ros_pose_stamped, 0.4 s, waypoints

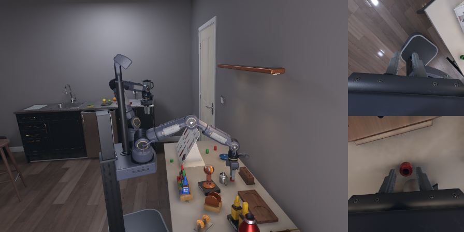R 602 -436 36, 0 0 -100, -41 -91 0, 42. L 241 410 328, 1 0 -100, 50 -87 0, 25. Base. Camera -182 -1501 808, 33 91 -26, 94 -35 -4
right_pose: {position: {x: 0.6017, y: -0.4358, z: 0.0360}, orientation: {x: -0.978, y: 0.209, z: 0.001, w: 0.001}}
right_gripper: {position: 0.0425}
left_pose: {position: {x: 0.2409, y: 0.4100, z: 0.3284}, orientation: {x: 0.966, y: 0.257, z: 0.002, w: 0.002}}
left_gripper: {position: 0.0250}
base: {forward: 0.0000, left: 0.0000, turn_left: 0.000}

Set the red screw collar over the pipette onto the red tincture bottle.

right_pose: {position: {x: 0.6016, y: -0.4358, z: 0.0164}, orientation: {x: -0.977, y: 0.213, z: 0.000, w: 0.001}}
left_pose: {position: {x: 0.2404, y: 0.4099, z: 0.3285}, orientation: {x: 0.968, y: 0.253, z: 0.000, w: 0.000}}
base: {forward: -0.0001, left: 0.0001, turn_left: 0.000}
